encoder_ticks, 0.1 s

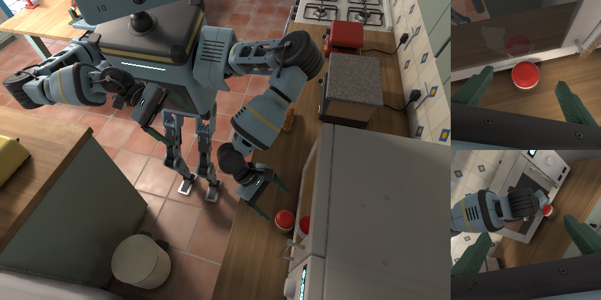R joints 114 5 -80 110 51 -41 -85, 366 235 336, 26 91 -32, 65 -42 -63, 105. L joints -18 128 11 116 -113 78 116, 430 539 140, 15 70 -70, 91 -38 -19, 90. Torso joints 478. Camera 733 506 831, -53 -20 -82, -29 96 -4
3350,2111,1137,3299,2630,1580,1084,105,1845,3500,2175,3367,761,2940,3371,90,478

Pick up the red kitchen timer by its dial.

3318,2107,1082,3304,2431,1645,994,105,1788,3500,2207,3326,776,2941,3466,90,478
